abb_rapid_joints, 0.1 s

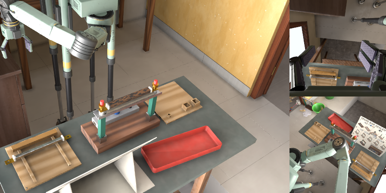R joints 34 109 69 111 64 101 21, 195 -411 240, 0 0 -100, -13 99 0, 102. Torso joints 618. Base. Camera 1525 -690 1166, -58 46 -67, 55 83 10
MoveAbsJ [33.8,109.4,68.9,111.2,64.0,101.2,21.2], vmax, fine, tool0;
g_MoveTo 102.5;
Set_torso [618.2];
Set_base [0.0,0.0,0.0];

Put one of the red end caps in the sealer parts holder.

MoveAbsJ [25.3,109.6,66.3,113.4,62.0,102.5,18.2], vmax, fine, tool0;
g_MoveTo 66.8;
Set_base [-0.1,0.0,0.0];
